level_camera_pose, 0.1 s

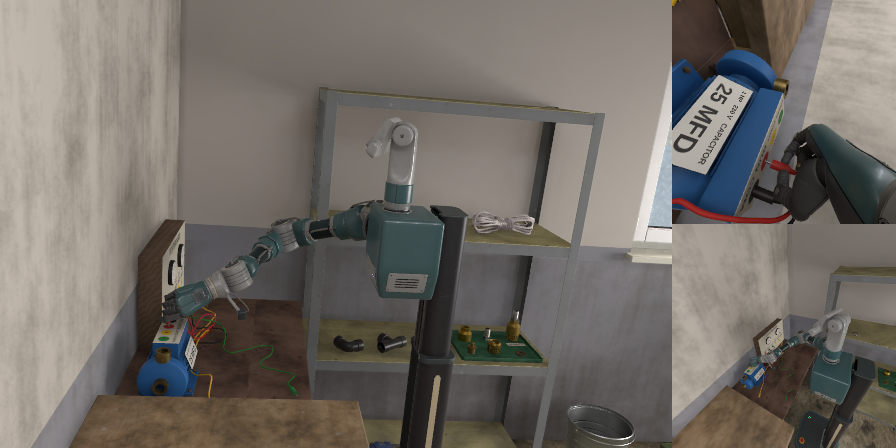R -410 669 1489, -83 51 23, -27 -2 -96, 1, tips 17 34 106, 19 56 109, 7 45 62, -10 43 56, -22 42 51. Base. Camera 851, 2 24 97, 100 -8 0
R398667622417551523473498404001t500500500i500500500m500500500r500500500l500500500 B500500500

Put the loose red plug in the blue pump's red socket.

R398668622417551523473499404000t502514493i502486491l501500500
